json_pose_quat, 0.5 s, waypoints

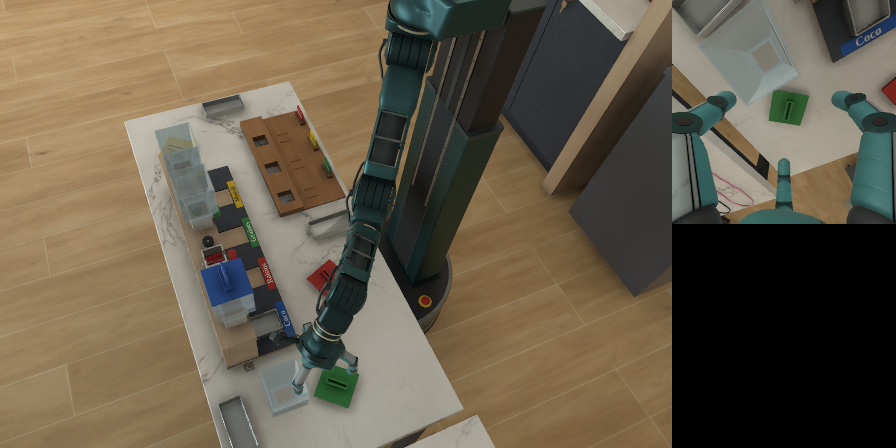R 473 478 159, 0 0 -100, -87 -50 0, 122, tips 0 -69 153, 60 35 153, -60 35 153. Base. Camera 666 850 1347, -26 -49 -83, -92 38 6
{"arm": {"position": [0.473, 0.478, 0.159], "rotation": [0.000, 0.866, -0.501, -0.001], "gripper": 0.122, "thumb": [0.000, -0.069, 0.153], "index": [0.060, 0.035, 0.153], "middle": [-0.060, 0.035, 0.153]}, "base": [0.000, 0.000, 0.000]}

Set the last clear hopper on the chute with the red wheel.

{"arm": {"position": [0.472, 0.479, 0.160], "thumb": [0.000, -0.069, 0.152]}, "base": [0.080, 0.000, 0.001]}
